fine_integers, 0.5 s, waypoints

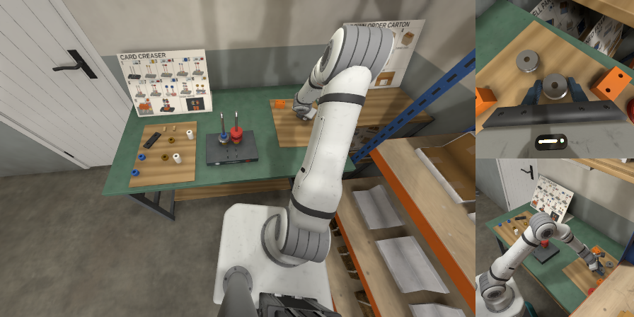R 690 -156 28, 50 -40 -77, -62 -78 1, 54. Base. Camera -7 156 646, 52 5 -85, 9 -100 0
68980,-15582,2755,26048,-9051,9378,5396,0,0,0

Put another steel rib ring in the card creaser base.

66287,-10737,8739,26040,-9068,9418,4401,-12,3,4
